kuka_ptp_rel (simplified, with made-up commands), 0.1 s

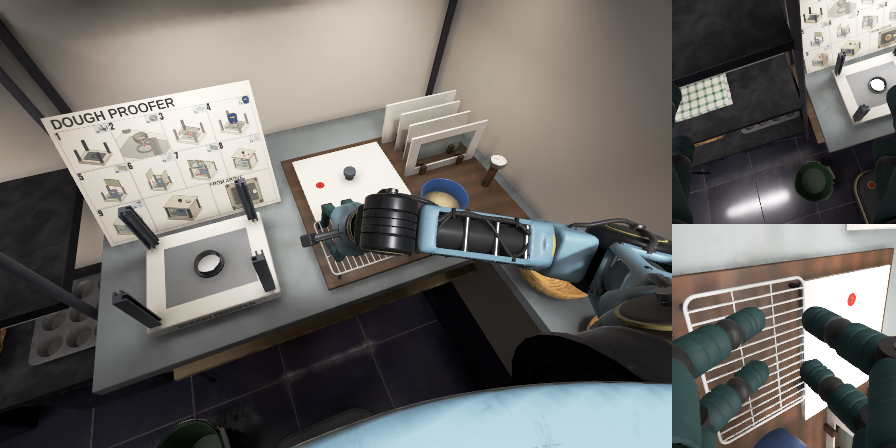R joints 29 51 -54 136 23 -83 69, 437 -141 164, 58 9 -81, 81 -5 58, 20, tips 19 -18 131, 19 18 131, -19 18 131, -19 -18 131. L joints 39 104 26 91 -68 106 -98, 330 465 658, 72 -12 -68, -29 -95 -13, 112, tips 19 66 131, 19 -66 131, -19 -66 131, -19 66 131. Torso joints 866. Base. Head -20 54. Camera 120 -24 656, 55 -20 -81, -34 -94 0

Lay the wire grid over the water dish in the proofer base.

R: PTP_REL {A1 -2.60, A2 3.85, A3 0.02, A4 0.24, A5 -1.33, A6 3.33, A7 0.50}
